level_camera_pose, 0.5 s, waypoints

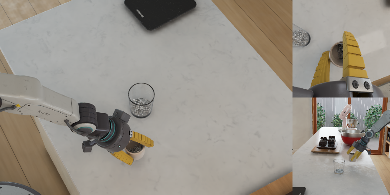R 4 1206 557, 55 83 8, 42 -19 -89, 64. Camera 2196, 2 86 51, 100 -2 0
R501802389555583508542481411064

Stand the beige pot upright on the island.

R501812387554584507553473419054
